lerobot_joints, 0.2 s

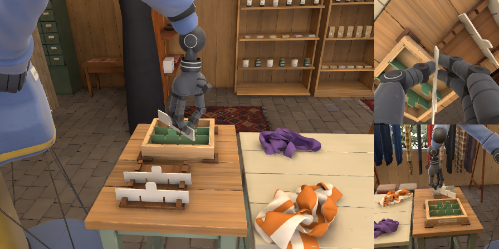R joints -21 127 16 126 -65 27 -46, 538 -468 144, -10 0 -99, -98 -16 10, 0, tips 0 -11 176, 15 9 178, -15 9 177. Torso joints 553. Camera 160 -1190 549, 42 80 -44, 88 -48 -3
{"j1.pos": -20.9, "j2.pos": 127.5, "j3.pos": 16.2, "j4.pos": 126.3, "j5.pos": -65.3, "j6.pos": 26.5, "j7.pos": -46.3, "grip.pos": 0, "thumb_x.pos": 0.0, "thumb_y.pos": -11.3, "thumb_z.pos": 175.6, "index_x.pos": 15.2, "index_y.pos": 8.9, "index_z.pos": 177.8, "middle_x.pos": -15.2, "middle_y.pos": 9.1, "middle_z.pos": 177.5, "t1.pos": 552.9}

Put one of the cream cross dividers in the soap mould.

{"j1.pos": -23.2, "j2.pos": 127.6, "j3.pos": 18.8, "j4.pos": 125.0, "j5.pos": -64.1, "j6.pos": 27.5, "j7.pos": -31.3, "grip.pos": 0, "thumb_x.pos": 0.0, "thumb_y.pos": 10.2, "thumb_z.pos": 164.4, "index_x.pos": 15.2, "index_y.pos": -8.3, "index_z.pos": 169.5, "middle_x.pos": -15.2, "middle_y.pos": -7.9, "middle_z.pos": 169.5, "t1.pos": 552.9}
